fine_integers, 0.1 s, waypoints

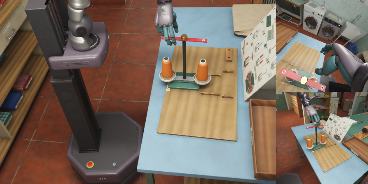R 486 -167 353, 24 -4 -97, -23 -97 -2, 65, tips 15 7 125, 23 87 126, 6 87 125, -10 40 66, -21 39 59. Base. Camera 465 -1248 1186, -10 68 -73, 99 3 -11
48635,-16660,35319,30840,-3670,3842,6498,1517,692,12462,2350,8695,12560,604,8686,12508,-970,4037,6601,-2145,3925,5949,0,0,0

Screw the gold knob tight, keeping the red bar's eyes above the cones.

46372,-20114,36157,30780,-620,5916,6465,1521,689,12462,2347,8715,12559,601,8706,12511,-971,4036,6610,-2124,3929,5958,15,-31,1
